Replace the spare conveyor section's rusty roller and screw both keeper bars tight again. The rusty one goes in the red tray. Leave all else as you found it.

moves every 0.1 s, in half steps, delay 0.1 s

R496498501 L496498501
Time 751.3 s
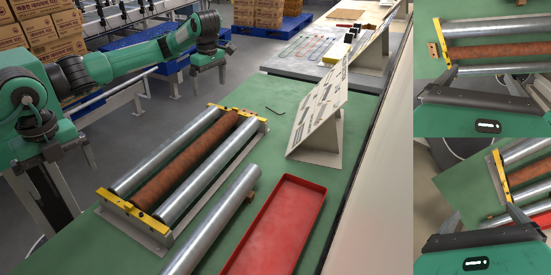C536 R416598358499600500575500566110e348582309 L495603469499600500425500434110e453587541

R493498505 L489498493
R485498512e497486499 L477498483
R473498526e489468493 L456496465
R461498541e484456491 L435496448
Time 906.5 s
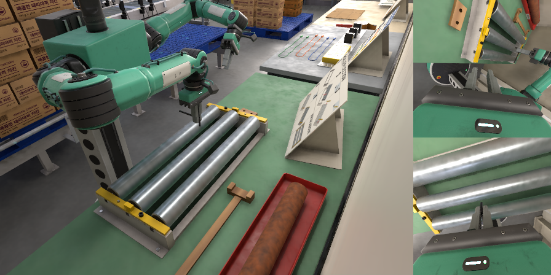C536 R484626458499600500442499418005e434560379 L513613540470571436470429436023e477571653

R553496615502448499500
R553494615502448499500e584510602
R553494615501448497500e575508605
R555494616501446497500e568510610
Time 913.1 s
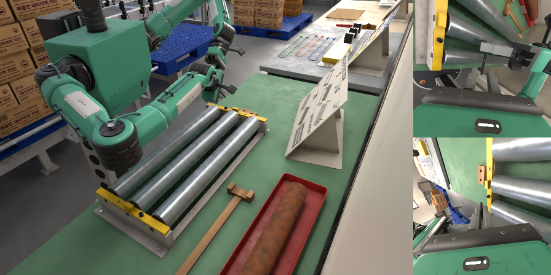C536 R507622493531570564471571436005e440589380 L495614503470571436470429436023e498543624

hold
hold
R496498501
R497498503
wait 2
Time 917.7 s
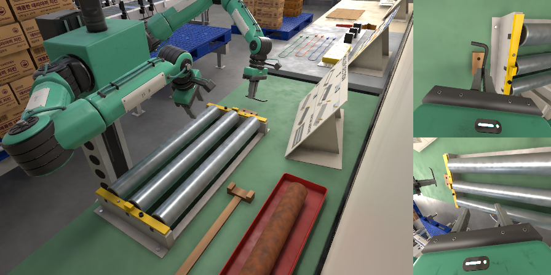C536 R483609445519591537462541417060e407573361 L542643522484597479427474436005e510545605

R442492382469500515500e438482486 L598540533526524476500
R442492382469500515500 L567558523517516483500
R444490388469500515500 L536568511509508490500
R447490396472500512500 L512566504504504494500
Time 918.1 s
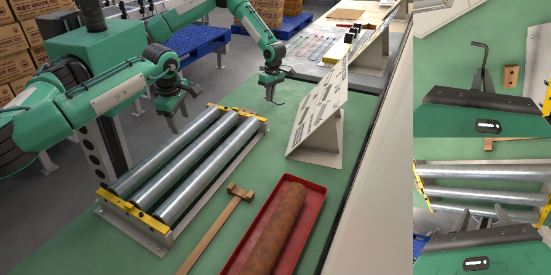C536 R471607420509598517459519411060e393570358 L562652529498600498415497447005e515548593

R457492418478500510500 L500550500
R470494443484500508500 L498534501499500498500
R482496468489500506500 L498518501
hold
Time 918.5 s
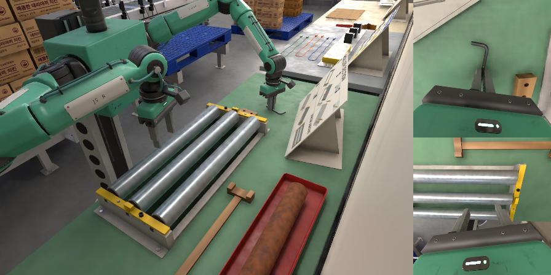C536 R462606403502600502458503409060e383570356 L564663529500600500414500448005e518553589

L498502501
hold
R500498500
L498502501500500500518
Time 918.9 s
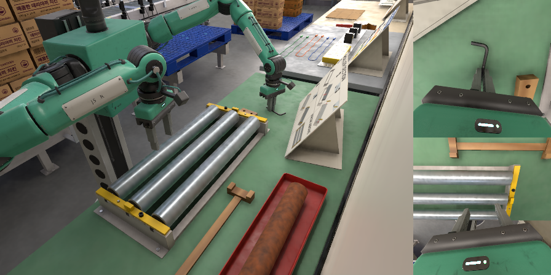C536 R461606401501600500458500409060e383570356 L564664530500600500414500448005e518554589

hold
hold
hold
L498496501
L498484501
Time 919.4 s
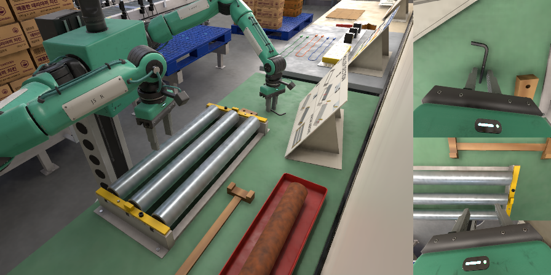C536 R462606401500600500458500409060e383570356 L564664529500600500414500448023e518554589

L500460500499500498536
L498432501e486464507
Re503494501 L496412501
L496402501
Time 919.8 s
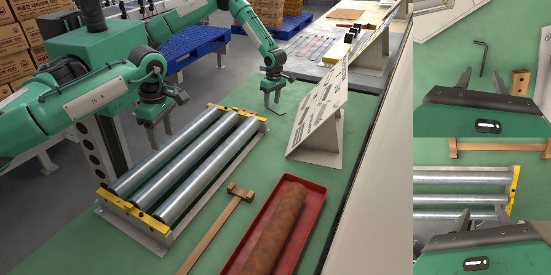C536 R462606401500600500458500409060e383570356 L564654529501600500414501448058e516549591

L498402501
L499408503
L499424503
L498446501
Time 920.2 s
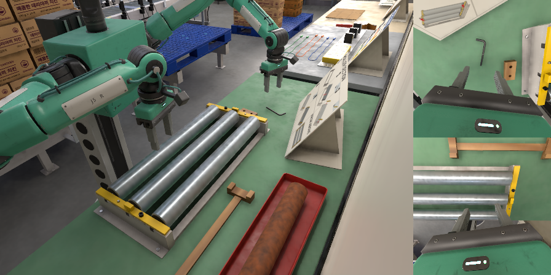C536 R462606401500600500458500409060e383569356 L564635529501600500414501448059e511540595

L498470501
hold
hold
hold
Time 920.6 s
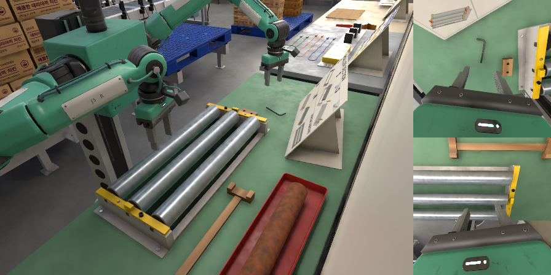C536 R462606401500600500458500409060e383569356 L564630529501600500414500448059e509537596

L498498501
hold
L499498503
hold
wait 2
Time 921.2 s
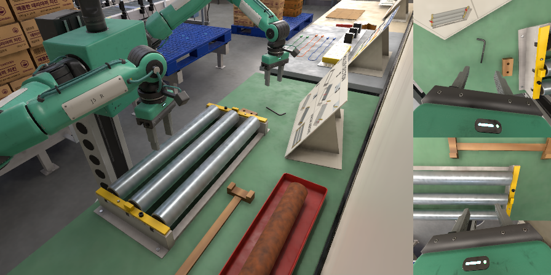C536 R462606401500600500458500409060e383569356 L564630530501600500414500448059e509537596

hold
hold
hold
hold
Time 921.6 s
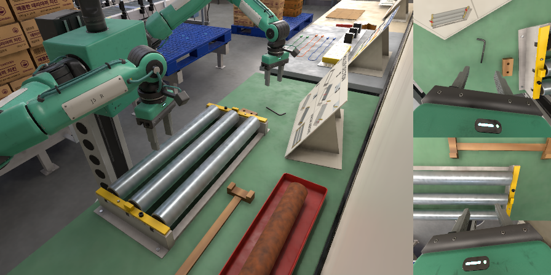C536 R462606401500600500458500409060e383569356 L564630530501600500414500448059e509537596

hold
hold
hold
hold
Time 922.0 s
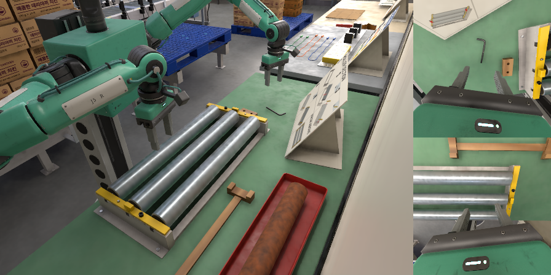C536 R462606401500600500458500409060e383569356 L564630530501600500414500448059e509537596

done
